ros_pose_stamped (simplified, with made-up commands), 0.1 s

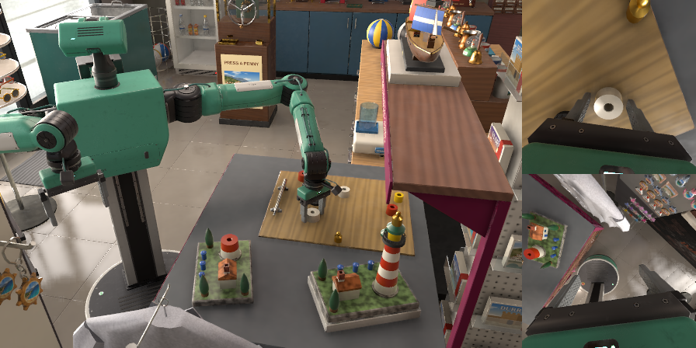R 564 -149 342, 0 1 -100, 19 -98 -1, 110. L 458 554 24, 1 0 -100, 19 -98 0, 68. Base. Camera 1501 -85 954, -78 33 -53, 41 91 -2
right_pose: {position: {x: 0.5644, y: -0.1489, z: 0.3417}, orientation: {x: -0.995, y: -0.098, z: -0.001, w: 0.003}}
right_gripper: {position: 0.1100}
left_pose: {position: {x: 0.4583, y: 0.5536, z: 0.0245}, orientation: {x: 0.995, y: 0.098, z: 0.003, w: 0.002}}
left_gripper: {position: 0.0675}
base: {forward: 0.0000, left: 0.0000, turn_left: 0.000}

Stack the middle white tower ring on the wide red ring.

right_pose: {position: {x: 0.5642, y: -0.1488, z: 0.3418}, orientation: {x: -0.995, y: -0.098, z: 0.000, w: 0.003}}
left_pose: {position: {x: 0.4582, y: 0.5534, z: 0.0247}, orientation: {x: 0.995, y: 0.098, z: 0.003, w: 0.002}}
left_gripper: {position: 0.0445}
